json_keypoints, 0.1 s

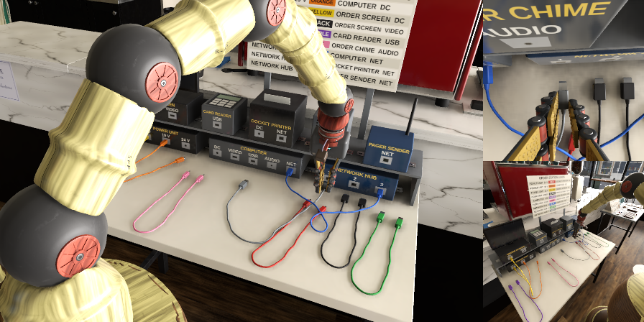R 776 69 49, 17 7 -98, 38 -92 0, 14. Base. Camera -83 -434 682, 62 60 -51, 71 -70 3
{"arm": {"points": [755.9, 60.4, 166.6, 769.8, 84.5, 48.7, 782.8, 53.2, 48.7]}, "base": [0.0, 0.0, 0.000]}

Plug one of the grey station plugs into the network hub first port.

{"arm": {"points": [772.8, 68.4, 161.2, 790.1, 86.1, 43.3, 798.2, 67.8, 43.5]}}
